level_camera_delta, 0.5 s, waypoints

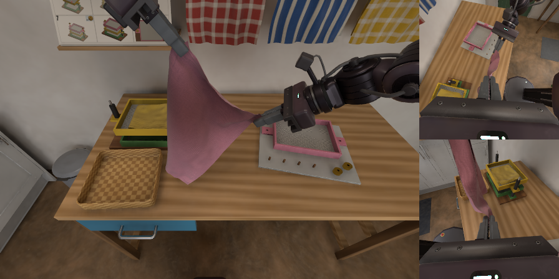R 127 311 353, -72 66 23, 28 -3 96, 2. L -53 128 345, 56 82 14, 17 5 -98, 2. Base. Head 0 47. Camera 595, 0 73 68, 100 0 0

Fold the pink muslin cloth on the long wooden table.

R524465478497490476498 L483512482505508483498 B500500500 E501502
